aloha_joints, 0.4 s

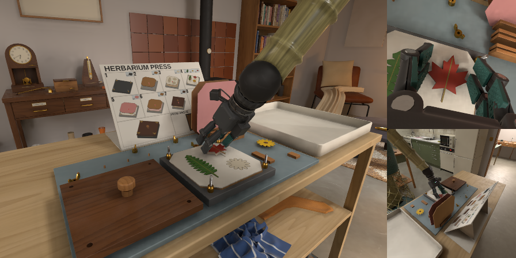R joints 124 6 22 99 72 33 117, 884 -113 891, 58 -16 -80, -26 -97 1, 67. Torso joints 641. Base. Camera 555 380 1140, 60 -72 -34, -77 -64 1
[2.171, 0.101, 0.389, 1.727, 1.253, 0.579, 2.036, 0.60, 0.641, 0.000, 0.000, 0.000]

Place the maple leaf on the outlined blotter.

[2.169, 0.100, 0.389, 1.724, 1.257, 0.579, 2.033, 0.70, 0.641, 0.000, 0.000, 0.000]
